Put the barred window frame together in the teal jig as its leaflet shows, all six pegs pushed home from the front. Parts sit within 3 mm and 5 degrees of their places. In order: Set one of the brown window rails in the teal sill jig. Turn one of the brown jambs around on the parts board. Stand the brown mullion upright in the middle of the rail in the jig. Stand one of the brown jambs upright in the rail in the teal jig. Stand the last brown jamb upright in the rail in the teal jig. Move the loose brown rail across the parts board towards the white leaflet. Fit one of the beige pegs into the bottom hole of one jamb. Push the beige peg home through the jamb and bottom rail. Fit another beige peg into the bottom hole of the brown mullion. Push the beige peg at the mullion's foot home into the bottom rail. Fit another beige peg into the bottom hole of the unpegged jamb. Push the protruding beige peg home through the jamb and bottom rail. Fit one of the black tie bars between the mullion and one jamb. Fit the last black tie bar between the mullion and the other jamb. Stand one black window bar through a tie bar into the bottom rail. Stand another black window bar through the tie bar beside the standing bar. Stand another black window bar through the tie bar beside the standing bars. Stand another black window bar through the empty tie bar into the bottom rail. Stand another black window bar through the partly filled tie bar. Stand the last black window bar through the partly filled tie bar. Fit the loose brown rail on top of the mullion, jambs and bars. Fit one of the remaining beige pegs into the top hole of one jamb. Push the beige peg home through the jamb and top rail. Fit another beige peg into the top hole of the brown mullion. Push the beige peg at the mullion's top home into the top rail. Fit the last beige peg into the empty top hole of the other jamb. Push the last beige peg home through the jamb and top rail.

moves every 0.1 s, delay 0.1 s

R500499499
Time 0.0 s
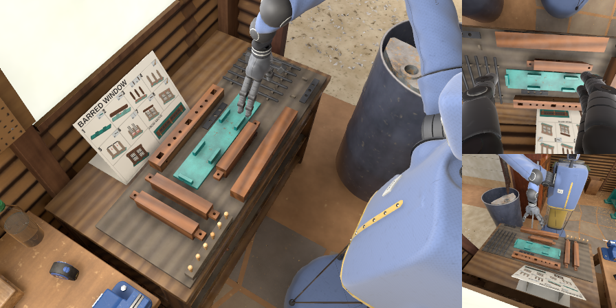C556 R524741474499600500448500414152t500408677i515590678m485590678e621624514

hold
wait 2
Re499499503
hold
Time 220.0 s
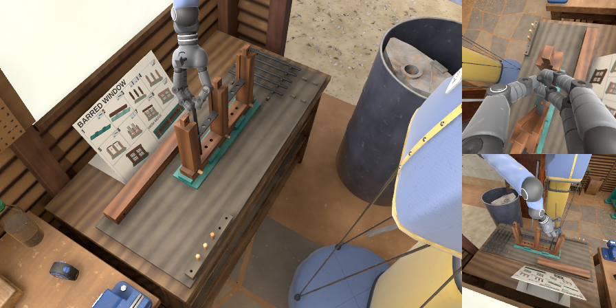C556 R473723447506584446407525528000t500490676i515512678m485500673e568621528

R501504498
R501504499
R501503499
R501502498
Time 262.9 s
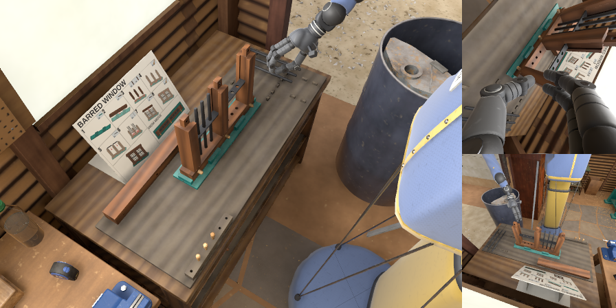C556 R545742507434574488427433487015t500481676i515518678m485518678e686618548

R539538528521498508500
R538539528522499506500
R537539527524500505500
R537540527525501503500
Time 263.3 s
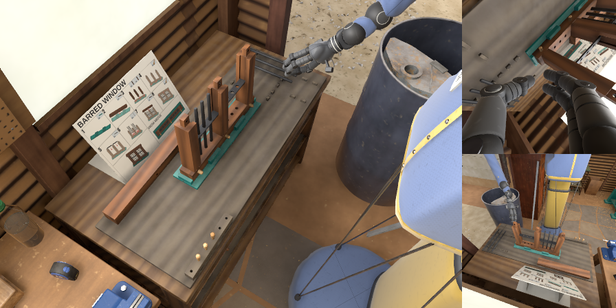C556 R561759521427568508435434462015t500481676i515518678m485518678e694621546

R537541526526502501500e474527505
R536541526527502500500e465536505
R526539525525503499500
R513536522519503498500
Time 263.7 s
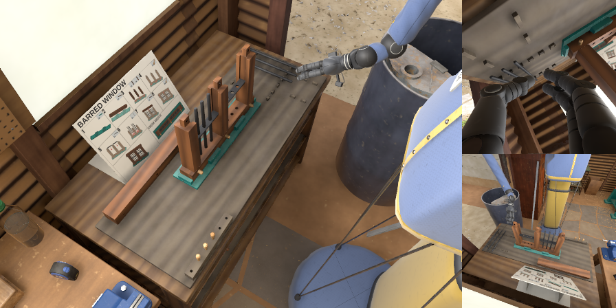C556 R577776534427560533434452441015t500481676i515518678m485518678e685631547

R500529517513502499500
R491519511507502500500e483526497
R490510505e493516497
hold
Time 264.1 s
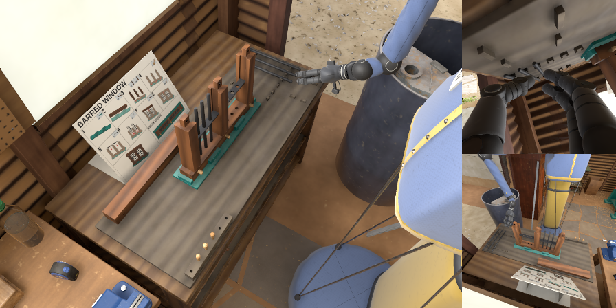C556 R578787542429555544432463436015t500481676i515518678m485518678e675645547

hold
R499499498
hold
hold
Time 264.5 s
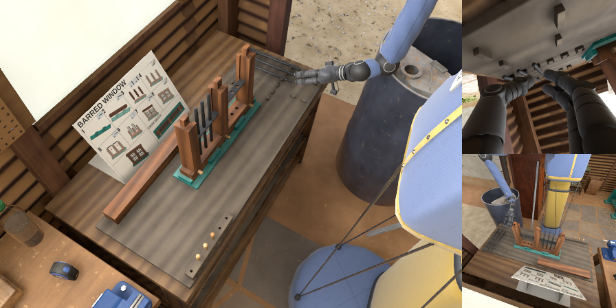C556 R577788542429554545432463437015t500481676i515518678m485518678e674646546

hold
hold
R496506504e500507498
R491514509e498512497
R487519512
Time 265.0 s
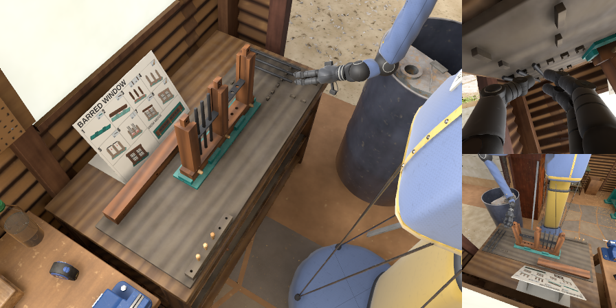C556 R576789543429554545432463437015t500481676i515518678m485518678e674647546

R484519514
R484514511
R488508507
R494503502
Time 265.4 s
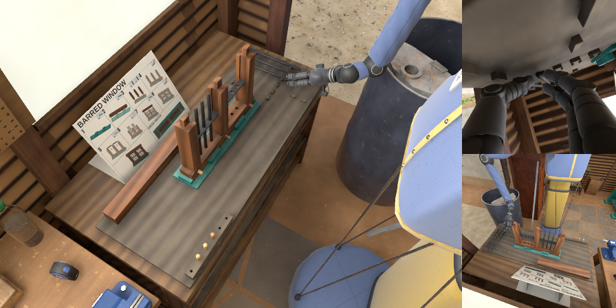C556 R569797549429554545432463436015t500481676i515518678m485518678e669653545

R499500500
hold
hold
Ri500499500m500498500
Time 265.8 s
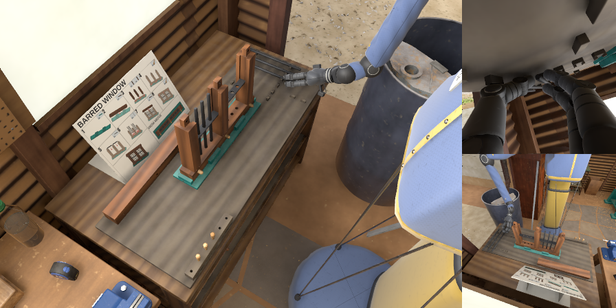C556 R568799550429554545432463437015t500481676i515518678m485518678e668654545

R500498499t500504501i500495500m500494500
hold
Rt500505500i500494500m500494500
Rt500506500i500494500m500494500
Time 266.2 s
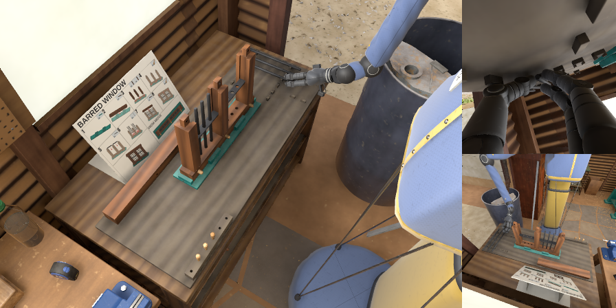C556 R568799550429554545432463437007t500484677i515514678m485513679e668654545

Rt500502499i500499499m500499499
Rt500510495i500492496m500493496
Rt500519490i500484492m500487493
Rt500524487i500480490m500484492
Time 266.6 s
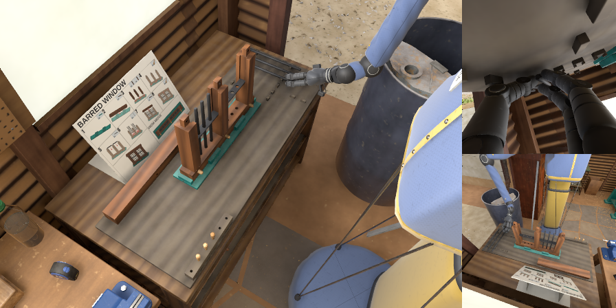C556 R568799550429554545432463437000t500487676i515513678m485506676e668654545

Rt500519491i500482492m500490496
Rt500520490i500479490m500492496
hold
hold
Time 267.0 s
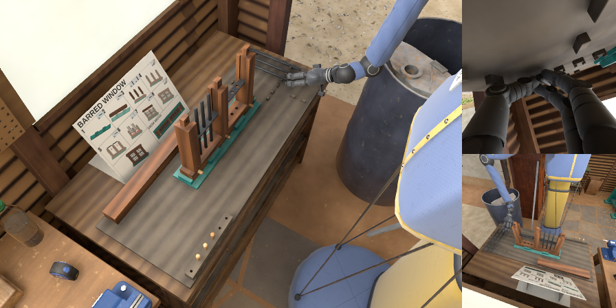C556 R568799550429554545432463437000t500490675i515513678m485500674e668654545

R500495498499500499500
R499491499498500497500
R496483501496500494500
R494475503493500491500
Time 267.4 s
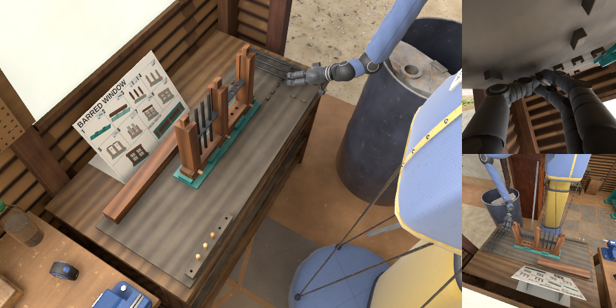C556 R567797550431558544431464437000t500490675i515513678m485500674e669652546

R493468505489500490500
R492465506487501489500
R491463507485502489500
R489463508484502489500
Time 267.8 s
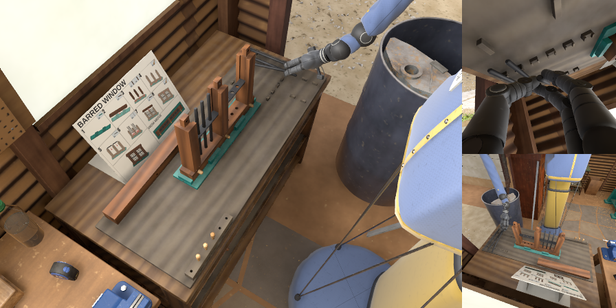C556 R564784552441573534425465444000t500490675i515513678m485500674e678635548

R488463510483503490500
R485461512481505490500
R481458515477507489500e490485504
R477457518475510488500e476489507
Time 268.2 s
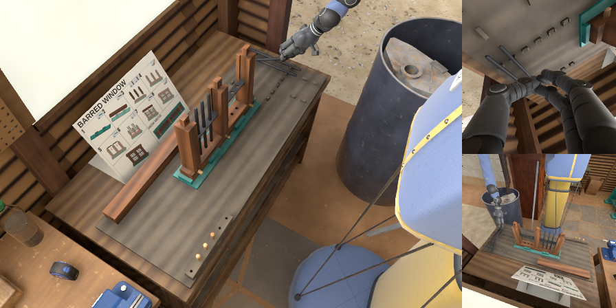C556 R558769556453587516417463458000t500490675i515513678m485500674e683624548

R474458520474513488500t500518491i500478489
R470458523473516488500
R468462523475517488500
R469470521477518488500
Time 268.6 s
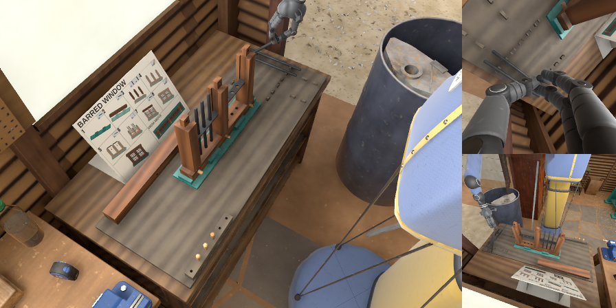C556 R548753565468594488406467490000t500490675i515513678m485500674e672621551

R467473522478520488500
R466477522480521488500
R467481521482520488500
R469484519484520489500e426506495
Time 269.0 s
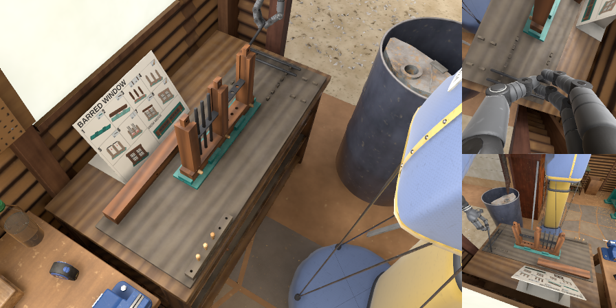C556 R534743574477591466405485526000t500490675i515513678m485500673e647623553

R471487517487519489500e426506490
R474490516489518489500i500477489m500492496e424504485
R476491513490517490500e424501482
R478489512493515491500e427499480
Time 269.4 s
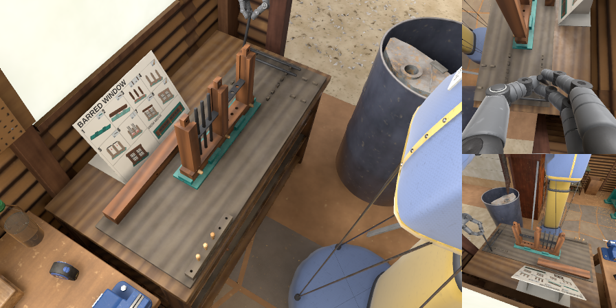C556 R522739582480586454416509553000t500490675i515513678m485500673e619624549

R481482507495512492500e436497479
R483475499496509493500e449490482
R485469488497505495500e471481490
R488466475498501497500e492475499
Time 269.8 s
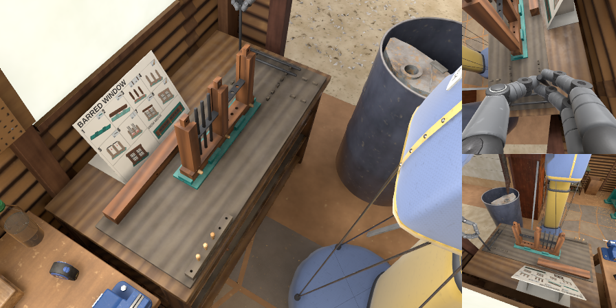C556 R513732585481584449427522565000t500490675i515513678m485500673e597620543

R490466463500497498500e505474503
R489468453500494499500e505479502
R486472445499492500500i500476488e501485500
R483475441499491500500e496489500
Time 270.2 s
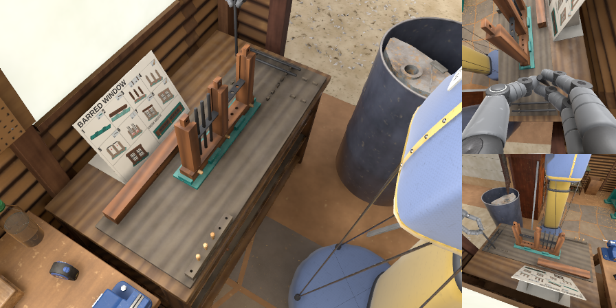C556 R507718568486584448424524561000t500490675i515513678m485500673e603607546

R482475439499491500500e493491498
R482475439499491500500e489491496
R482475439499491500500e486492496
R483476439499491500500e482493493
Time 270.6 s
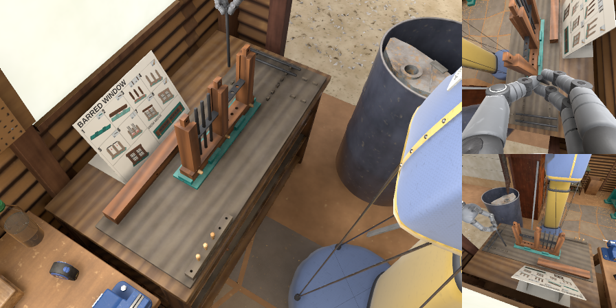C556 R498708543493584447417524550000t500490675i515513678m485500673e605601546

R483475440499491500500e477482490
R483476440499492500500e476480489
R484475441500492500500e478485490
R489478442500492500500e479491490
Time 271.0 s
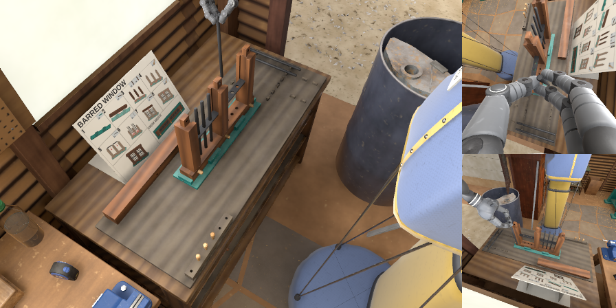C556 R491698517500584446411524539000t500490675i515513678m485500673e599594543

R495480448499493500500e485495493
R502483454499495500500e492497496
R510488462499496500500e500499500
R515491470e505502502
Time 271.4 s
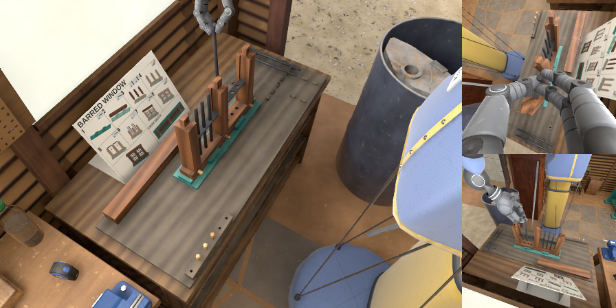C556 R490691495505585447408524531000t500490675i515513678m485500673e594590541

R516495479499499500500t500517492i500475487e509503504
R515497486
R511497491
R506498494
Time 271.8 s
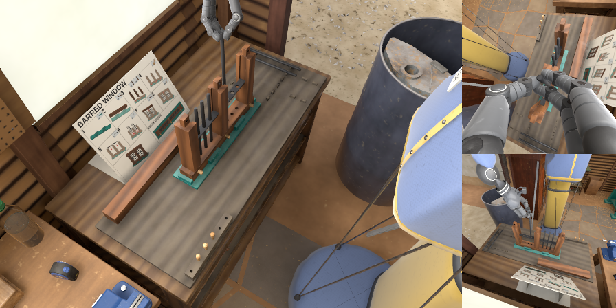C556 R496689487505584446407524529000t500490675i515513678m485500673e599590543

hold
R501498498
hold
hold
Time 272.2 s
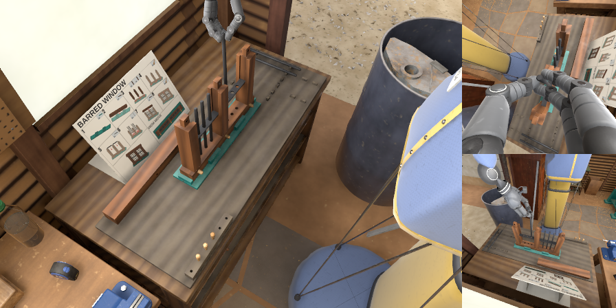C556 R496689487506584446407525529000t500490675i515513678m485500673e600591543

hold
hold
R501499498
R501500498
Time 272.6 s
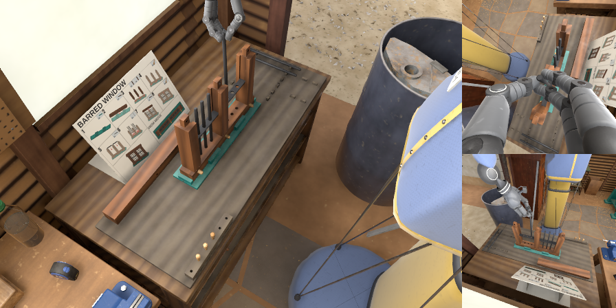C556 R497689487506584446407525529000t500490675i515513678m485500673e600591543

R502501498
R502502499
R502502499
R501501499
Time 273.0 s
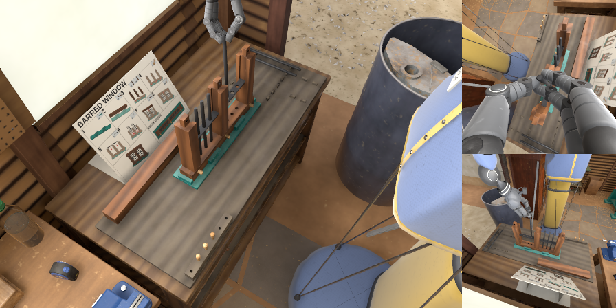C556 R497691487506584446407525529000t500490675i515513678m485500673e600591544

R501501498
R501500498
R501499498
hold
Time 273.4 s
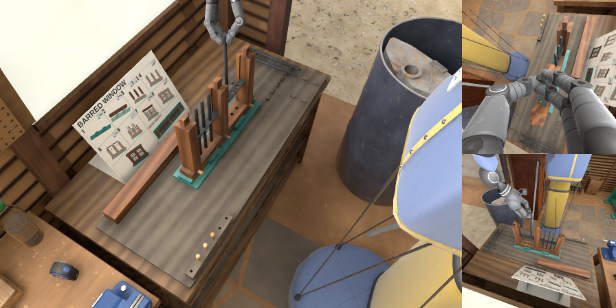C556 R497692487506584446407525529000t500490675i515513678m485500673e600592544

hold
hold
Ri500474486
hold
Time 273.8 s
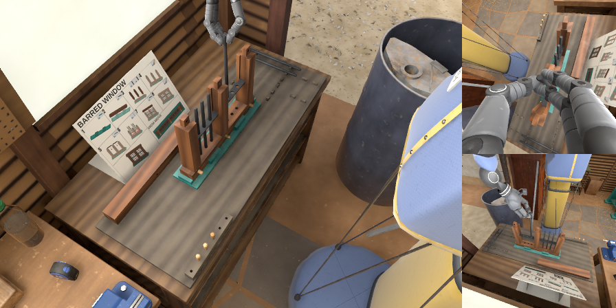C556 R497692487506584446407525529000t500490675i515513678m485500673e600592544

hold
hold
R501499499
hold
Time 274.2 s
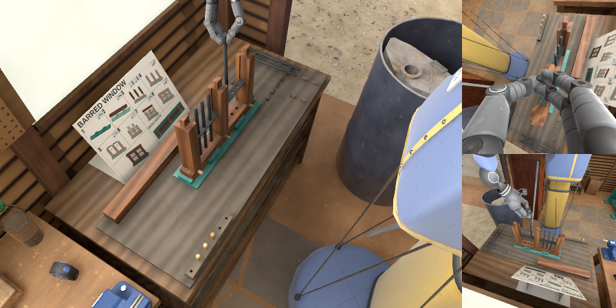C556 R497692487506584446407525529000t500490675i515512678m485500673e600592544

R500500499
R500500498
Rt500516493
R501500498
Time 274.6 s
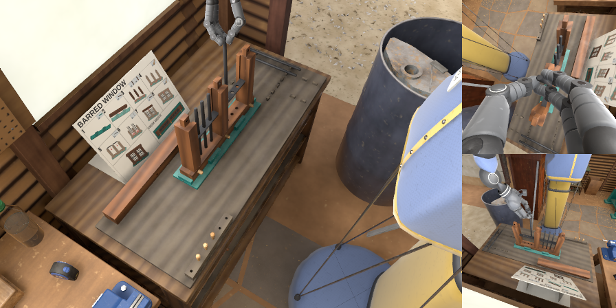C556 R497693487506584446407525529000t500490675i515512678m485500673e600593544

R501501499
R501503499
R501504498
R501498498
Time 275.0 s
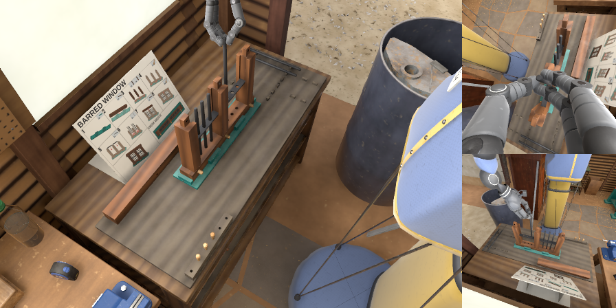C556 R497694487506584446407525529000t500489675i515512677m485500673e600593544

hold
R500498498
hold
R501498498
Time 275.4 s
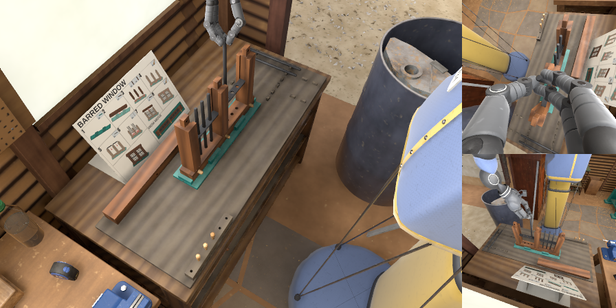C556 R497694487506584446407525529000t500489676i515512677m485500673e600593544

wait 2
R501497498
R501496498
R501495498
R501494498
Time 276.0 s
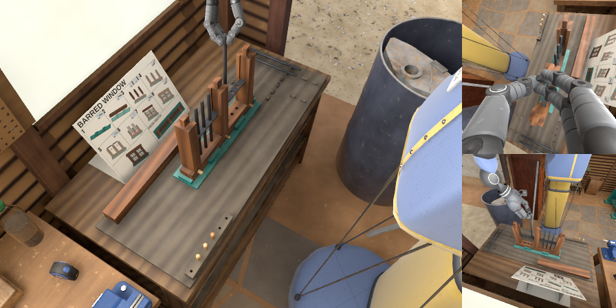C556 R497693487506584446407525529000t500489676i515512677m485500673e600593544

R501494499
R501495499
hold
hold
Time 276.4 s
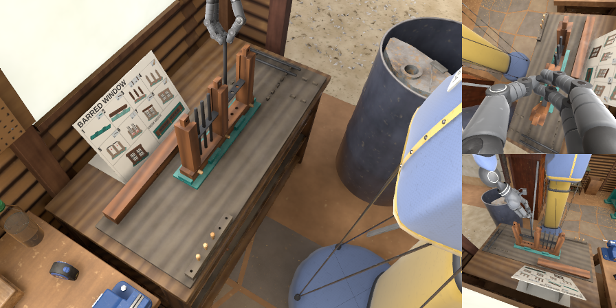C556 R497692487506584446407525529000t500489676i515512677m485500673e601593544

hold
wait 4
R501498498
R502499498
R502500499
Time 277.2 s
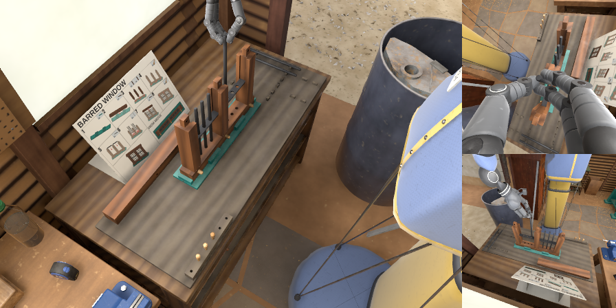C556 R498692487506584446407525529000t500489676i515512677m485500673e601593544

R503500500
R504500500
R504500500
R503500499
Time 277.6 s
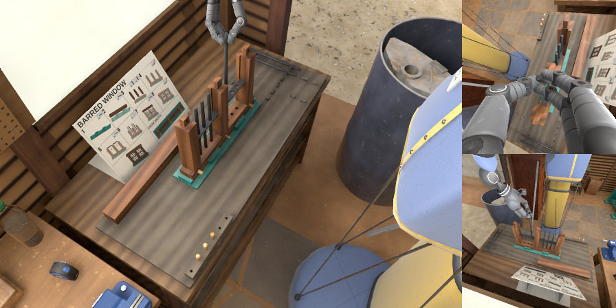C556 R499693487506584446407525529000t500489676i515512677m485500673e601593544

R502501499
R501502498
R500503498
R500503498
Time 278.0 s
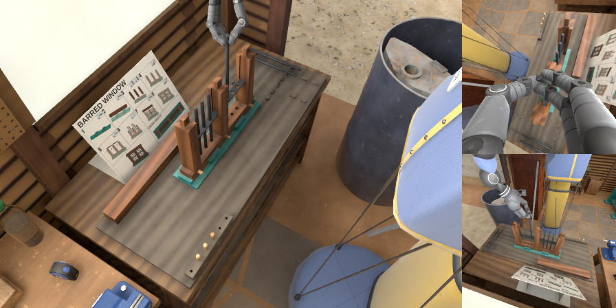C556 R499694488506584446407525529000t500489676i515512677m485500673e602594544

hold
hold
R501499498
R501508498
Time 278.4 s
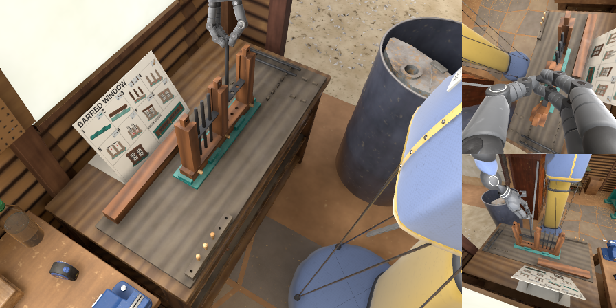C556 R499695487506584446407525529000t500489676i515512677m485500673e602594544

R500519497
R499532496e491515498
R499541495e489518497
R499543495
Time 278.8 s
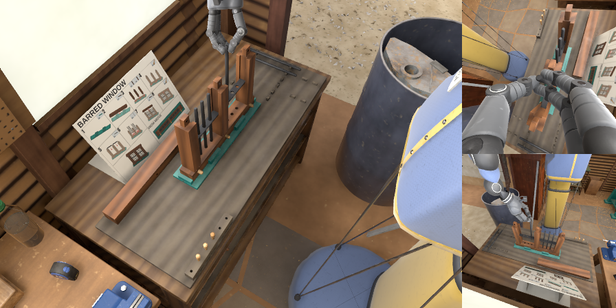C556 R499704487506584446407525529000t500489676i515512677m485500673e600598544

R500538496
R501528498500500501500
R501517499
R501507499
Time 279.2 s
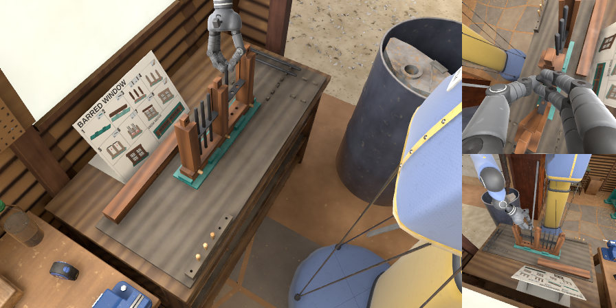C556 R498722486506584446407525528000t500489676i515512677m485500673e596607543

hold
R501498498
hold
hold
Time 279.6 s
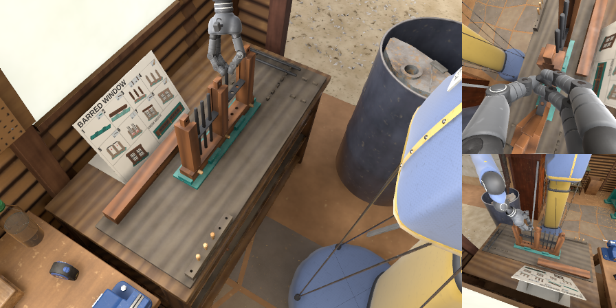C556 R498724486506584446407525528000t500489676i515512677m485500673e596609543

R500500499
R500502499
R501504498
R501504498
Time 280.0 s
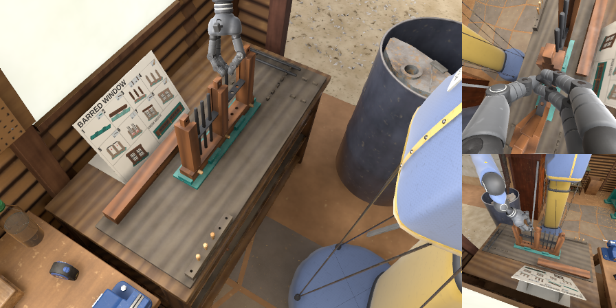C556 R498725486506584446407525528000t500489676i515512677m485500673e596609543

hold
Ri500474486
hold
hold
R501502499e496499499
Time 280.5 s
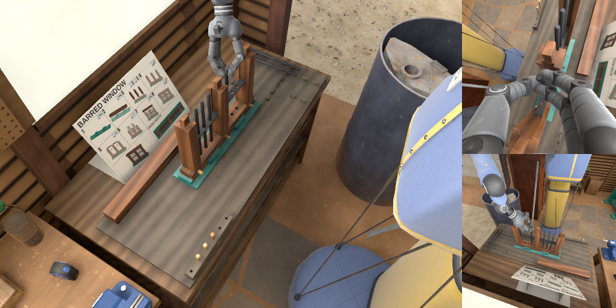C556 R498726486506584446407525528000t500489676i515512677m485500673e596610543

R501506500
R501507500
R501505500
R501502500
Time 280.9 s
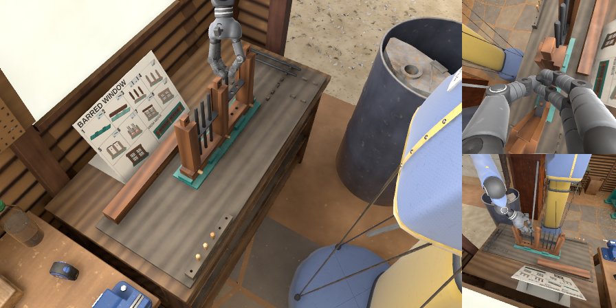C556 R499729486506584446407525528000t500489676i515512677m485500673e595610543

hold
hold
R500498498
hold
hold
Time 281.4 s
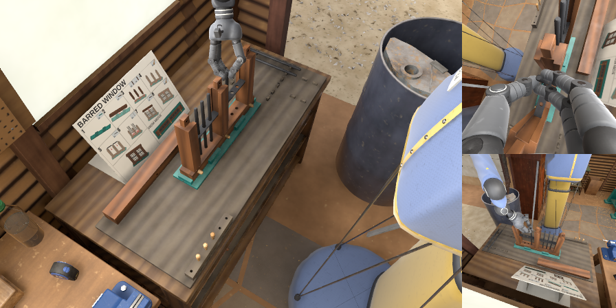C556 R499730487506584446407525528000t500489676i515512677m485499673e595611543

Rt500508497i500486494m500496499
Rt500500501i500499500m500499500
Rt500499500i500501500m500501500
Rt500498499i500502499m500503499
